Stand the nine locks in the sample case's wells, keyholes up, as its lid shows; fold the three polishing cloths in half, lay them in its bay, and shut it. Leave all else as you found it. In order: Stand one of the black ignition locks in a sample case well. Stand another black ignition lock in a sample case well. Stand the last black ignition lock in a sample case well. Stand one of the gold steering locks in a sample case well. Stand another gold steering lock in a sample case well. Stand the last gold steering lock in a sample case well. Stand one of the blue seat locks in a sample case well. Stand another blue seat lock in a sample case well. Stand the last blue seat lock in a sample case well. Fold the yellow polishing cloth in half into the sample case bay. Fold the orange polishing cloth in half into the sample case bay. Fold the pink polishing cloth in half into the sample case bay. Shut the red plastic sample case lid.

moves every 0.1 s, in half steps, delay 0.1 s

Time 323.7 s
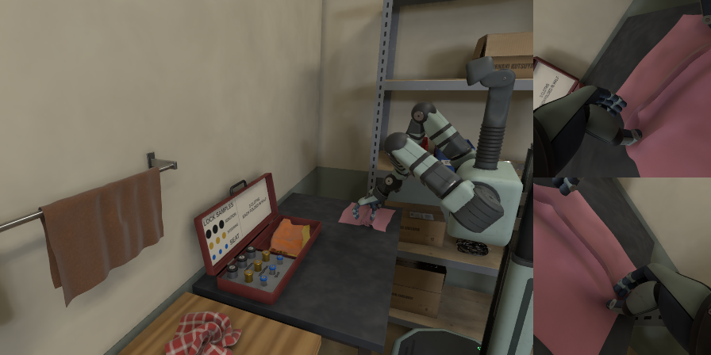C518 R627652599499600500410499543014t512523605i518550606m503550605r489547603e659538572 L604647560499600500590501457045t513490604i518432605m503431605r489431602e608557504

Ri500494500m500495500r500494499
Ri500493499m500495500r500494499
Rt500501500i500492498m500495500
Rm500494500
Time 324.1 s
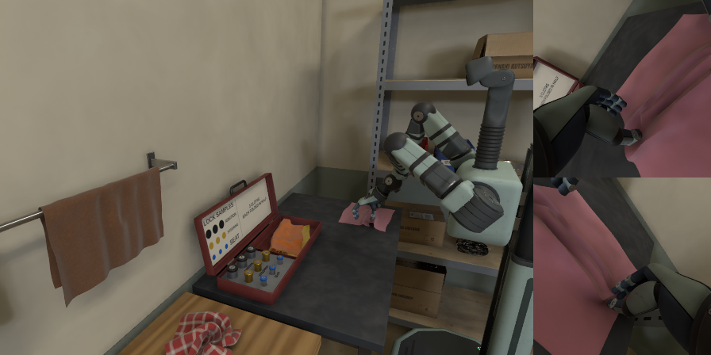C518 R627652599499600500410499543007t513525605i518545606m503544606r489540602e659538572 L604647560499600500590501457045t513490604i518432605m503431605r489431602e608557504

Rt500502500i500497499m500496500
Rt501511497i499495498m500497498
Rt502519494i499492496m501494496
Rt503524491i498489495m501493496
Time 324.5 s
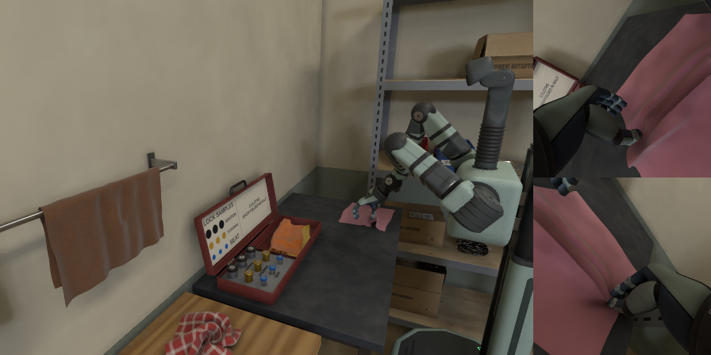C518 R627652599499600500410499543002t512526605i518539604m503541606r489538602e659538572 L604647560499600500590501457045t513490604i518432605m503431605r489431602e608557504

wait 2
Rt502524491
hold
Ri497489494m500493496
Ri497488494
hold
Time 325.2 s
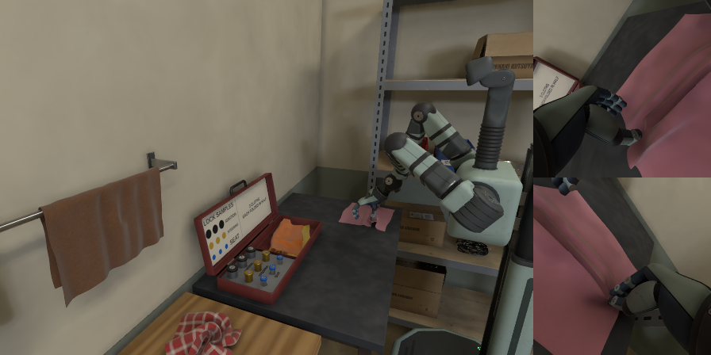C518 R627652599499600500410499543000t513528604i519539605m504540605r489538602e659538572 L604647560499600500590501457045t513490604i518432605m503431605r489431602e608557504

hold
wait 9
R502498498
R502494498
R501492496
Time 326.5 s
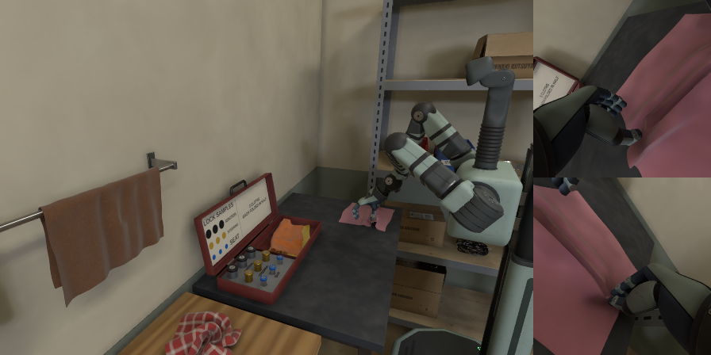C518 R627652599499600500410499543000t513528604i517540605m504540605r489538602e659538572 L604647560499600500590501457045t513490604i518432605m503431605r489431602e608557504

R501488496
R500484498
R500484498
R500484498
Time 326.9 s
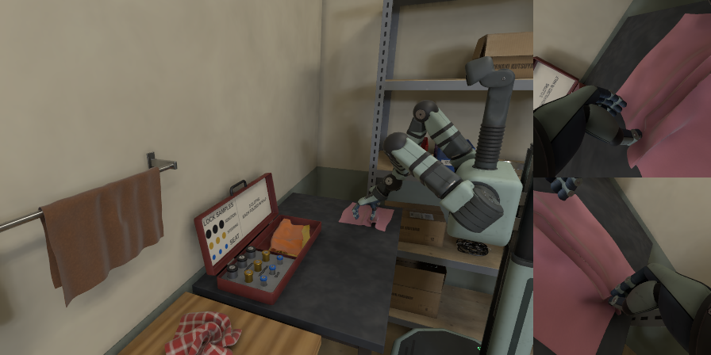C518 R627649599499600500410499543000t513528604i517541605m504540605r489538602e660537570 L604647560499600500590501457045t513490604i518432605m503431605r489431602e608557504

R500484498
R500486498
R502488498
R502490498
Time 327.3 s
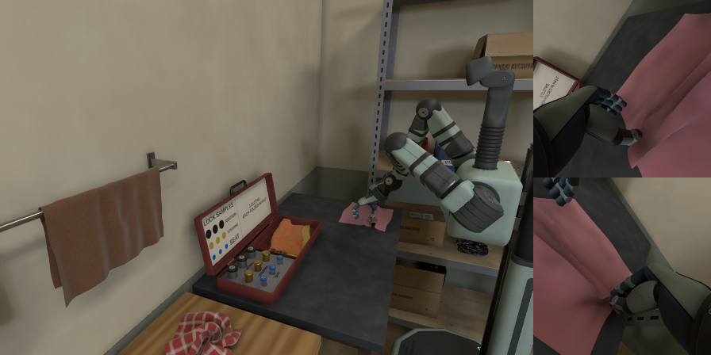C518 R627647599499600500410499543000t513528604i517541605m504540605r489538602e662534568 L604647560499600500590501457045t513490604i518432605m503431605r489431602e608557504

R500492498
R500494498
hold
hold
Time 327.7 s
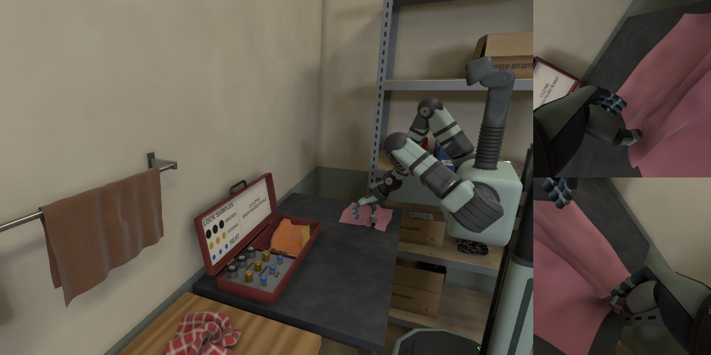C518 R627645599499600500410499543000t513528604i517541605m504540605r489538602e663533567 L604647560499600500590501457045t513490604i518432605m503431605r489431602e608557504

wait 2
L498498498500500498500
L496498501498500498500
L491500505497500495500
L487500506497500491500
L481498507496500489500
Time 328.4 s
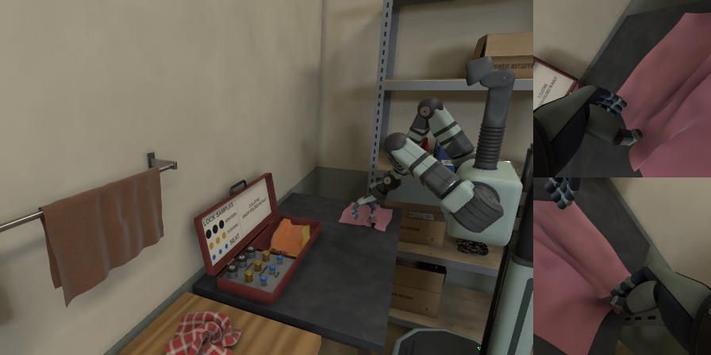C518 R627645599499600500410499543000t513528604i517541605m504540605r489538602e663533567 L603647561501600499590498457045t513490604i518432605m503431605r489431602e607557504

L478498510496500489500
L480502509496500489500
L483504507496500489500
L489508506
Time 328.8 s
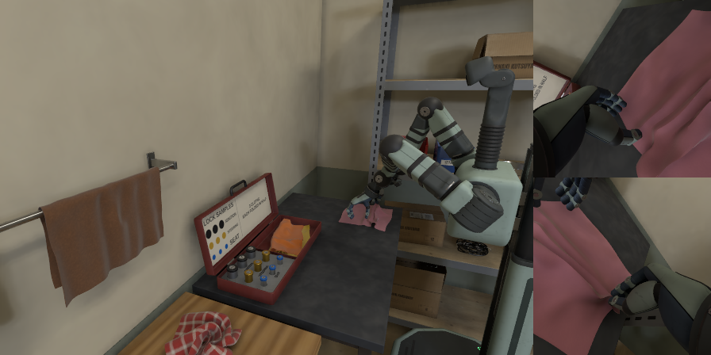C518 R627645599499600500410499543000t513528604i517541605m504540605r489538602e663533567 L599647563510599495590489457045t513490604i518432605m503431605r489431602e604559502

L493512503
L498512500500500500500
L498510500
L498508498
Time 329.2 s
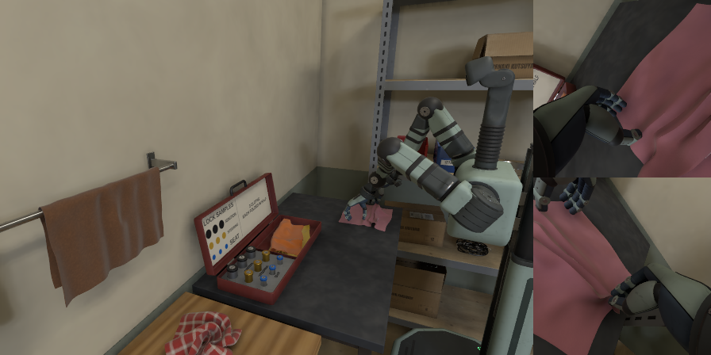C518 R627645599499600500410499543000t513528604i517541605m504540605r489538602e663533567 L597650564513599494589486458045t513490604i518432605m503431605r489431602e603561503

L498506498
L498504498
hold
Li500498501m500499501
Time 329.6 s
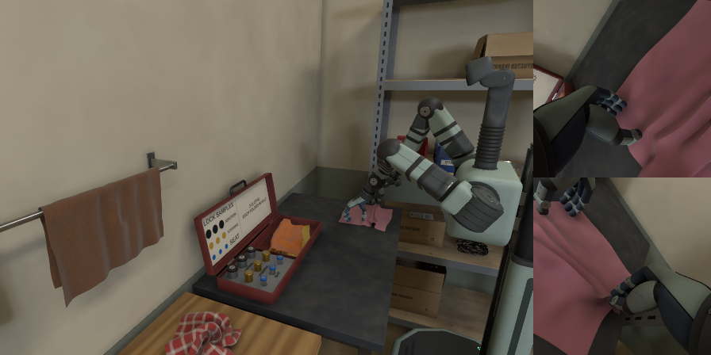C518 R627645599499600500410499543000t513528604i517541605m504540605r489538602e663533567 L597651565512599494590486458045t513490604i518433605m503432605r489431602e603562503

R498498498 L498502500
R496496499 L494502501
L492504501m500498501
R496496499 L487504502i500495500m500497501
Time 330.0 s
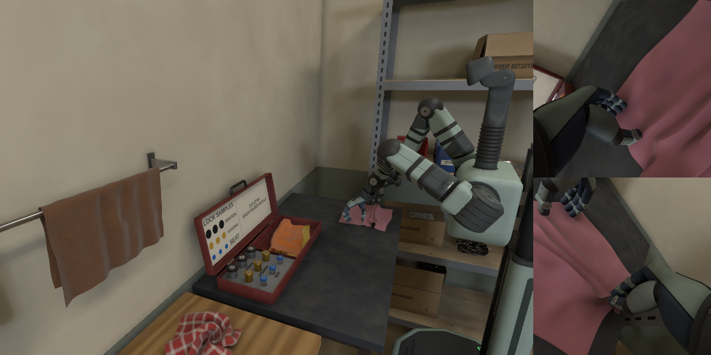C518 R627645599499600500410499543000t513528604i517541605m504540605r489538602e663533567 L596651565512599494590487457043t513490604i517435605m503433605r489431602e603562503

R494494499 L483502503i500493500m500496501
R494494501 L481502505i500492500m500495501
R494492501 L483502503i500492500m500495501
R494492501 L485504504m500494501
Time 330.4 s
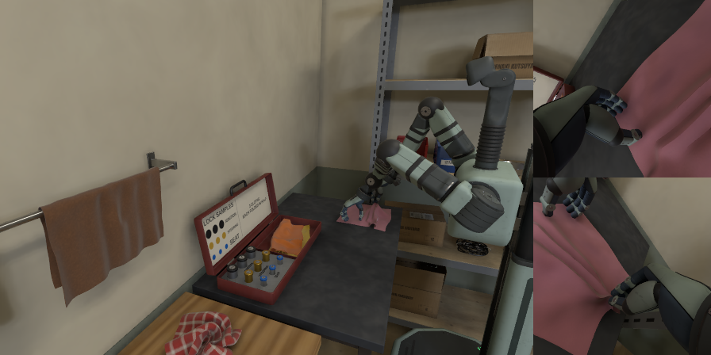C518 R626644599499600500410499543000t513528604i517541605m504540605r489538602e663533566 L593651566512599494589486457043t513490604i517434605m503434605r489431602e602563503

R494492501 L483504503i501493500m500494501
R494494501 L483504503i501492500m500493501
R492494501 L483504503
R492494501 L483504503
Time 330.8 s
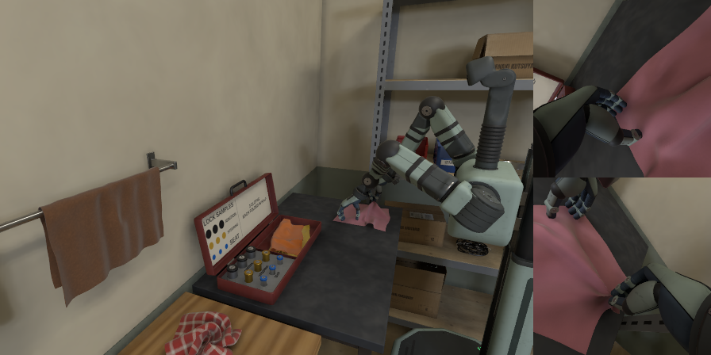C518 R625643600499600500410499543000t513528604i517541605m504540605r489538602e663533565 L590651567512599494590487457044t513490604i518432605m504433605r489431602e602564503

R494494501 L483504505m500493501
R494494501 L483504505
R494494501 L483504503i500494501m499493501
R496494499 L486504502
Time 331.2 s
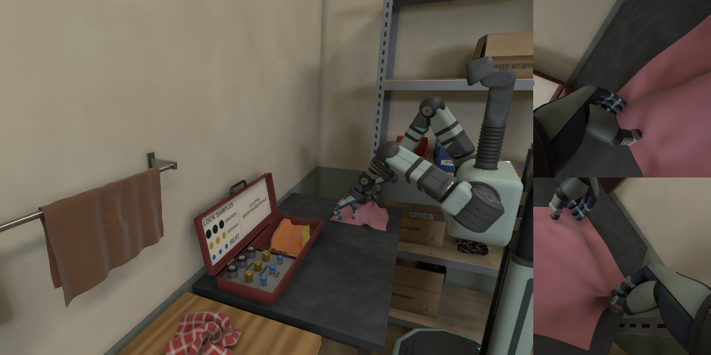C518 R623642600499600500410499543000t513528604i517541605m504540605r489538602e663532564 L587651569512599494589487457046t513490604i518431605m504432605r489431602e602565504

R496496499 L486504502
L488504500
R498498500 Li500492500
hold
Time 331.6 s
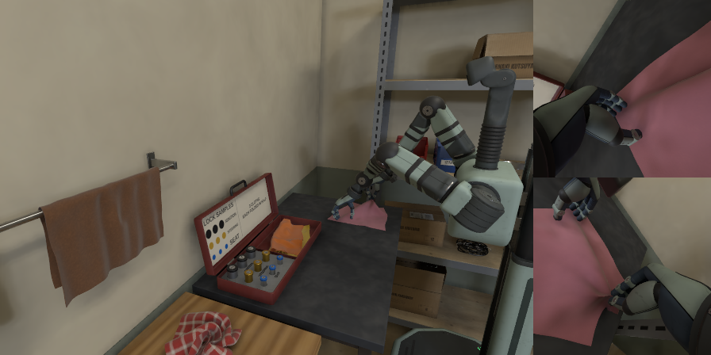C518 R622641601499600500410499543000t513528604i517541605m504540605r489538602e663532564 L585651570512599494589487457046t513490604i518433606m503430605r489431602e602565504

R500498498 Li500492499
Li500491499
Lm500496500
Lm500496501
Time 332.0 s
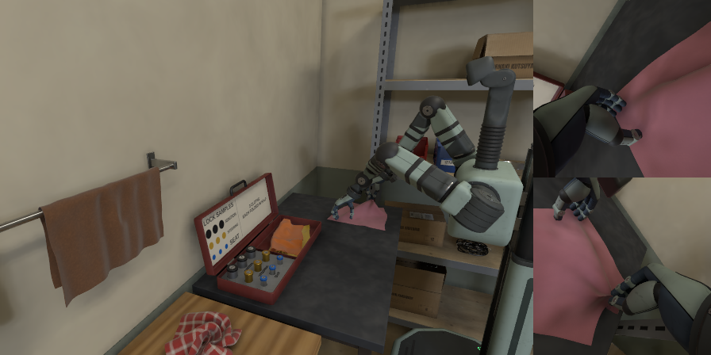C518 R622641601499600500410499543000t513528604i517541605m504540605r489538602e663532564 L585651570512599494589487457047t513490604i518429605m503431605r489431602e602565504

L496504497i500495500
Lt500502501i500493500m500494501r500498500
L499502496t500506500i500489499m500489500r500494500
L499498496m500488500
L501492496i500490499m500488500
L505486497500500502500i500498500
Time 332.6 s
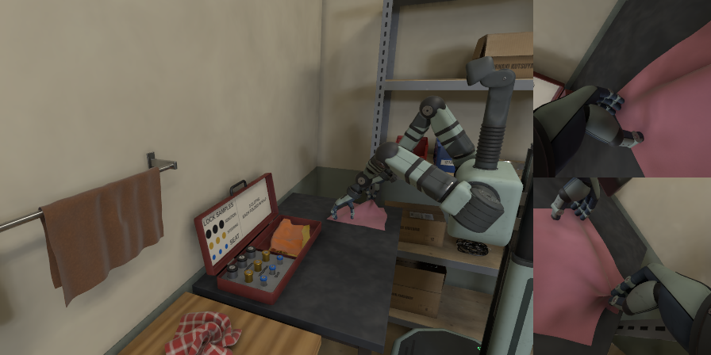C518 R622641601499600500410499543000t513528604i517541605m504540605r489538602e663532564 L585650570512599494589486457060t513495604i518420605m503424605r489426602e602565504

L511480494502500502500i500505501m500498500e499494496
L520478491502500502500i500507501m500505500
L527484486503500505500m500507500
L531492483505500509500i500503500
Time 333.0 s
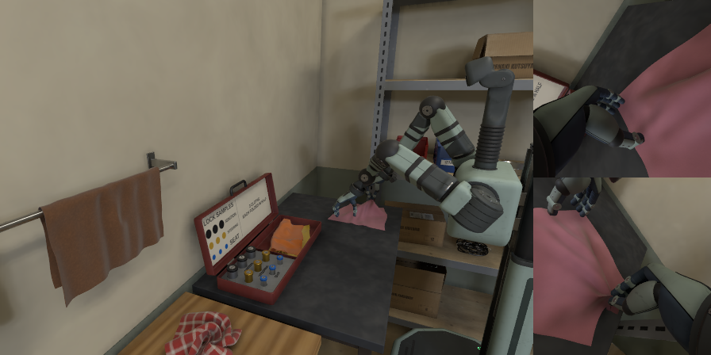C518 R622641601499600500410499543000t513528604i517541605m504540605r489538602e663532564 L587647569510599495590489457061t513496604i518424605m503421605r489425602e602563503

L531496483505500509500
L534498481503500507500
L533498483503500507500
L529500485503500507500
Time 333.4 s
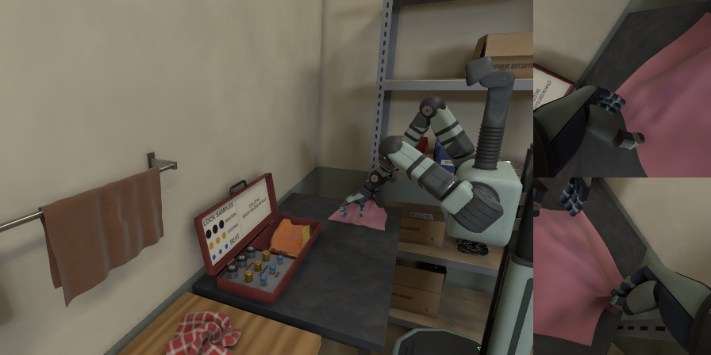C518 R622641601499600500410499543000t513528604i517541605m504540605r489538602e663532564 L594646565504600498590495457058t513496604i518426605m503425605r489425602e604560502

L525504486503500507500
L520508487503500505500
L514512490502500502500
L509514493
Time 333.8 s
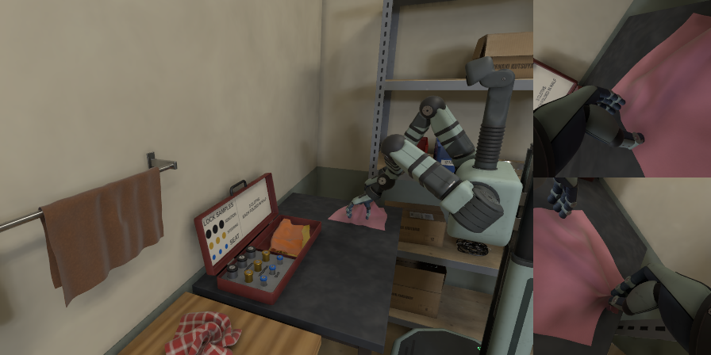C518 R622641601499600500410499543000t513528604i517541605m504540605r489538602e663532564 L599647563500600500590500457058t513496604i518426605m503425605r489425602e606559504

L505514497
L503512496500500502500
hold
L503504496
